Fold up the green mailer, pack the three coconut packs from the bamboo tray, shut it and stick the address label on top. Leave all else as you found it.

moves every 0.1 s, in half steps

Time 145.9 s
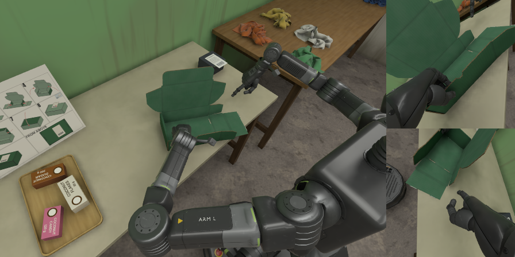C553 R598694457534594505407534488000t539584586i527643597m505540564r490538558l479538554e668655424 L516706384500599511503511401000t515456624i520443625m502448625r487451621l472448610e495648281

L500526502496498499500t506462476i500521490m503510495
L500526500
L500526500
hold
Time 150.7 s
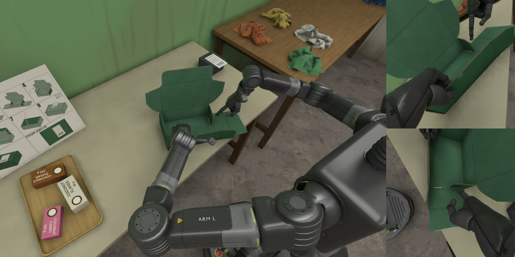C553 R579698421548587485417550526000t539584585i528645596m505541564r490538558l479538554e651658421 L515707385500599511503511401000t517455623i522442625m503447625r488450621l472448610e495648281

R584480519498462500500
R582474492498468500500
R572470464500478500500
R561470442500482498500
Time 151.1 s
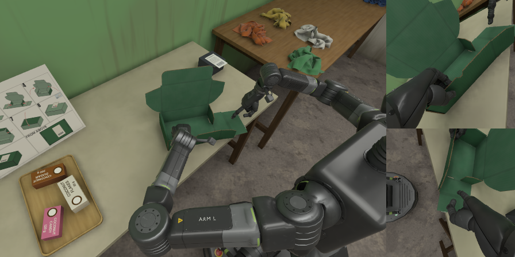C553 R596692417549587496413549508000t539584585i527643597m505541564r490538558l479538554e667656423 L515707385500599510503510401000t517455623i522442625m503447625r488450621l472448610e495648281

R551476431498486498500
R528496421498492498500e514504498
R502518417
R481540438
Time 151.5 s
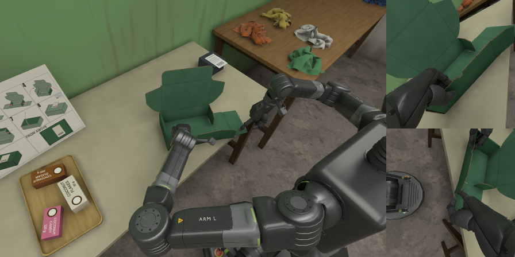C553 R601693400550587499413550502000t539584585i527643597m505541564r490538558l479538554e670657423 L515707385500599511503510401000t517455623i522442625m503447625r488450621l472448610e495648281

R468556473
R464562497
R466556509
R473534530
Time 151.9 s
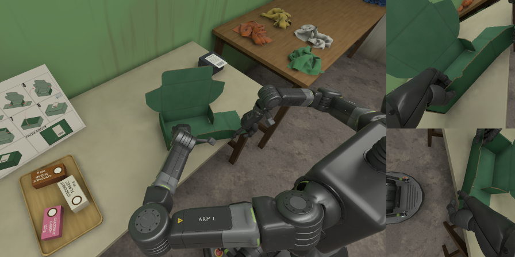C553 R594705399551586498414551502000t539584585i527643597m505541564r490538558l479538554e665663420 L515707385500599511503511401000t517455623i522442625m503447625r488450621l472448610e495648281

R480510554
R475492561
R462486553
R449488543500494502500i498501499
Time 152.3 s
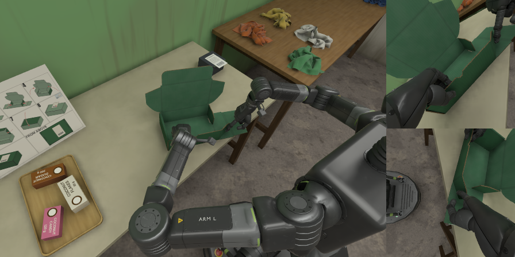C553 R587704411551586498414551502000t539584585i528642598m505541564r490538558l479538554e661661421 L515707385500599510503510401000t517455623i522442625m503447625r488450621l472448610e495648281

R444492536500484502500i497502497
R439494527500476500500i496504495
R436496521502472500500i497504494
R436498509502470502500i499504494
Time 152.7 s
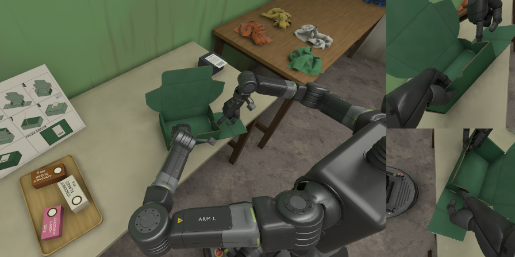C553 R574703416550586508415551486000t539584585i524644595m505541564r490538558l479538554e648658420 L515707385500599510503510401000t517455623i522442625m503447625r488450621l472448610e495648281

R438496495500468502500i502503496
R445494476500468502500i505499502
R453494463500472502500i507495507
R472496470500482500500i507495507
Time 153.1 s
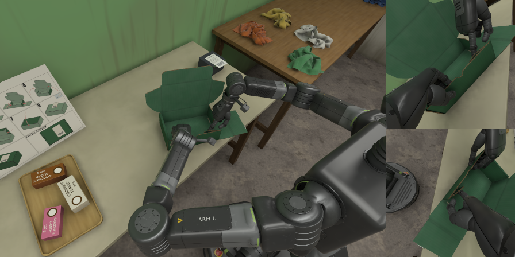C553 R563702411547587518420550468000t539584585i529642598m505541564r490538558l479538554e636656416 L515707385500599511503511401000t517455623i522442625m503447625r488450621l472448610e495648281

Ri504495506
R500500500i500498502
Ri497502498
Ri494505493
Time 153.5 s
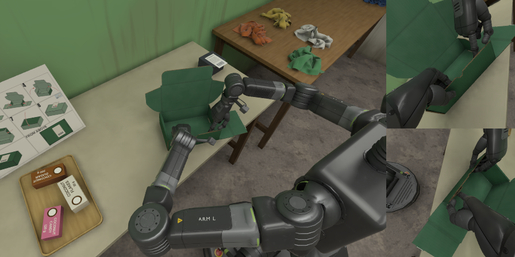C553 R562702410547586519420550467000t539584585i528641600m505541564r490538558l479538554e634656416 L515707385500599511503510401000t517455623i522442625m503447625r488450621l472448610e495648281

Rt497498500i493505493
R502502502t498495502i494505493
R501502504t497497500i499505493
Rt500501500i505505494
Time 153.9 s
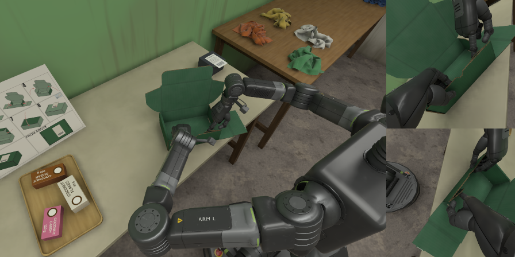C553 R562702410547586519420550467000t536580586i521645596m505541564r490538558l479538554e634656416 L515707385500599511503511401000t517455623i522442625m503447625r488450621l472448610e495648281

Rt501503500i512504494
Rt502502500i514504494
Ri514503493
Ri510503493
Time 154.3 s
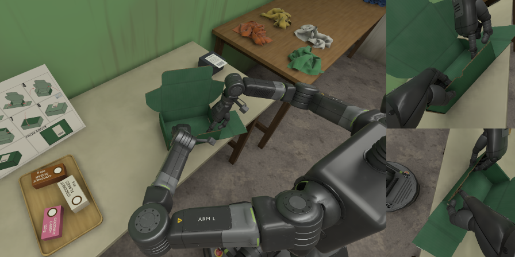C553 R562702411547586519420551468000t538583586i531648591m505541564r490538558l479538554e634656416 L515707385500599510503510401000t517455623i522442625m503447625r488450621l472448610e495648281

R507500505500504502500t501501500i506501497
R525502522498516502500i500498502
R546502533498528500500i493493509e550502520
R563504528500536500500i486489513
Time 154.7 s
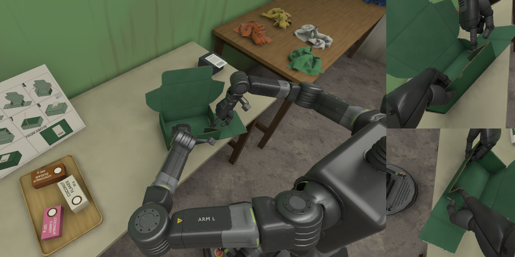C553 R569702415549586511416550481000t539583586i529643596m505541564r490538558l479538554e640657418 L515707385500599511503511401000t517455623i522442625m503447625r488450621l472448610e495648281

R573504515500536502500i492495507
R581502502499530508500i500501500
R589502497498526514500i504504496
R594502496499522522500
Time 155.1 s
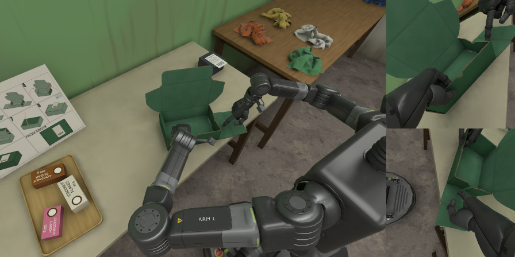C553 R587703415543590500410543500000t539584586i526643598m505541564r490538558l479538554e661660421 L515707385500599511503511401000t517455623i522442625m503447625r488450621l472448610e495648281

R593504498500518528500
R592510496501516531500
R590520491501516531500
R587530489501516531500
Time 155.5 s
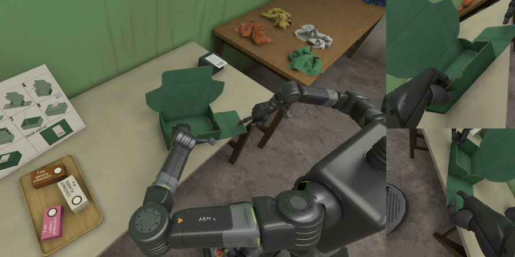C553 R606706413520598498403521513000t539584586i527643597m505541564r490538558l479538554e693662416 L515707385500599511503511401000t517455623i522442625m503447625r488450621l472448610e495648281

R583536488503516531500
R581540488505516531500
R569534488504514527500
R535518493
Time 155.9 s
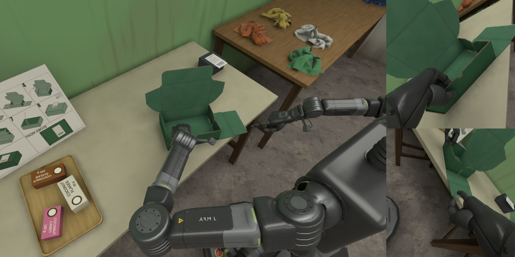C553 R621714410500600500403500524000t539584586i527643597m505541564r490538558l479538554e720653403 L515706385500599511503511401000t516455623i522442625m503447625r488450621l472448610e495648281

R506506499499502504500
L500526500
hold
L502526498
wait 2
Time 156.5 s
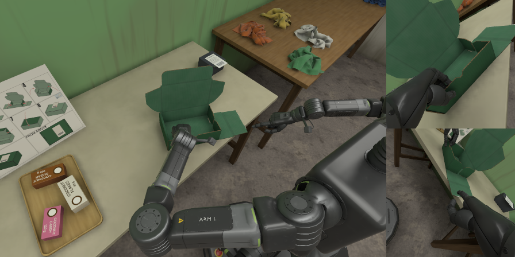C553 R621714410499600500403499524000t539584586i527643597m505541564r490538558l479538554e722652402 L515707385500599511503511401000t516455623i521442625m503447625r488450621l472448610e495648281

hold
hold
R497500504
R495500503
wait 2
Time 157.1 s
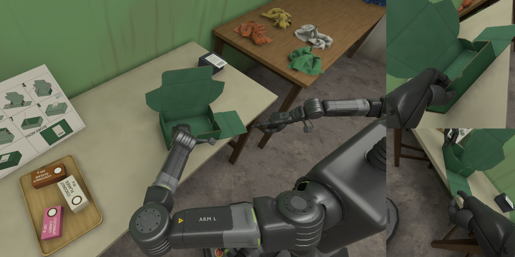C553 R621714410499600500403499524000t539584586i527643597m505541564r490538558l479538554e721652403 L515707385500599511503511401000t516455623i521442625m503447625r488450621l472448610e495648281

R503530507500498502500
R504560511501496504500
R503568509501496506500
R495558507501498506500
